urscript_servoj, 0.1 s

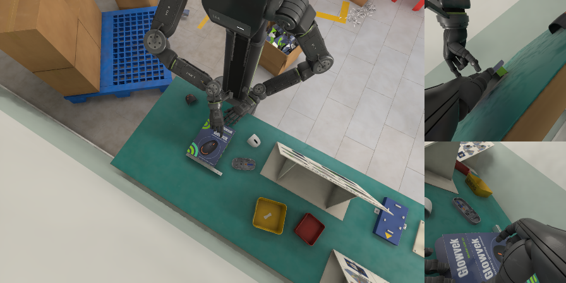R joints 66 6 -105 92 12 -53 80, 465 159 860, 19 15 -97, 77 59 24, 48, tips 13 -2 104, 13 81 105, 6 36 62, -8 34 56, -18 33 50. L joints -26 43 -33 112 106 23 -79, 347 169 765, 51 -17 -84, -80 27 -54, 25, tips 47 -87 62, 23 -121 81, 4 -129 85, -15 -121 82, -33 -103 72. Torso joints 766. Base. Camera 783 312 1776, -26 -16 -95, -51 86 -1
servoj([1.1588, 0.1050, -1.8324, 1.6091, 0.2137, -0.9323, 1.3947]) # right
rq_move(104) # right
set_thumb([0.013, -0.002, 0.104]) # right
set_index([0.013, 0.081, 0.105]) # right
set_middle([0.006, 0.036, 0.062]) # right
set_ring([-0.008, 0.034, 0.056]) # right
set_little([-0.018, 0.033, 0.050]) # right
servoj([-0.4465, 0.7425, -0.5831, 1.9613, 1.8420, 0.4101, -1.3813]) # left
rq_move(175) # left
set_thumb([0.047, -0.087, 0.062]) # left
set_index([0.023, -0.121, 0.081]) # left
set_middle([0.004, -0.129, 0.085]) # left
set_ring([-0.015, -0.121, 0.082]) # left
set_little([-0.033, -0.103, 0.072]) # left
set_torso([0.766])
set_base([0.000, 0.000, 0.0000])

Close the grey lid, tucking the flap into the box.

servoj([1.1545, 0.1047, -1.8325, 1.6077, 0.2044, -0.9311, 1.3985]) # right
rq_move(105) # right
set_thumb([0.012, -0.002, 0.103]) # right
set_index([0.012, 0.081, 0.105]) # right
set_little([-0.018, 0.033, 0.049]) # right
set_index([0.022, -0.121, 0.081]) # left
set_ring([-0.015, -0.122, 0.081]) # left
set_little([-0.034, -0.103, 0.072]) # left
